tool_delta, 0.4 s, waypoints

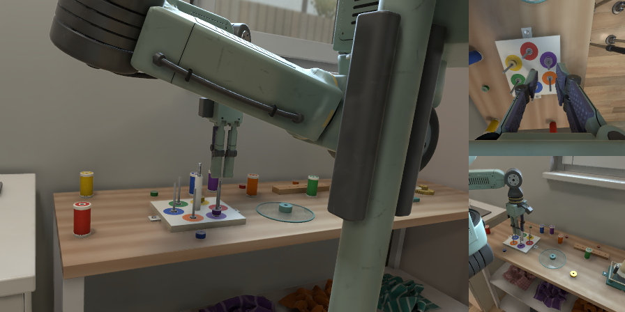R -18 162 739, 0 100 0, 38 0 -92, 29. Base. Camera 280, 2 18 98, 100 -9 0

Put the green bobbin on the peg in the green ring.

R467432466500500500505 B500500500
